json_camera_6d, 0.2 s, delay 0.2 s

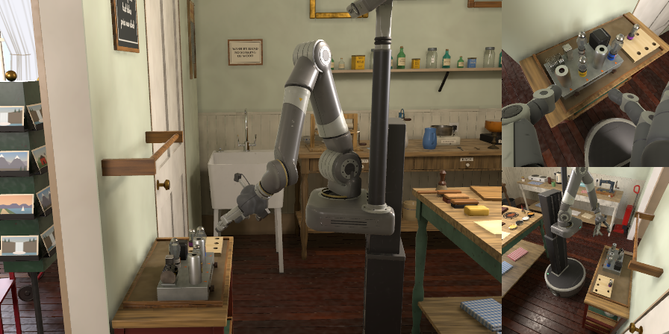R -67 185 1601, -58 60 55, 57 -18 80, 75, tips 0 -50 176, 30 123 159, 0 48 178, -30 125 157. Base. Camera 1540, -1 -98 -20
{"arm": {"position": [-0.067, 0.185, 1.601], "rotation": [-0.581, -0.777, 0.242, 0.573, -0.180, 0.799], "gripper": 0.075, "thumb": [0.000, -0.050, 0.176], "index": [0.030, 0.123, 0.159], "middle": [0.000, 0.048, 0.178], "ring": [-0.030, 0.125, 0.157]}, "base": [0.000, 0.000, 0.000]}

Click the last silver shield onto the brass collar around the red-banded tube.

{"done": true}
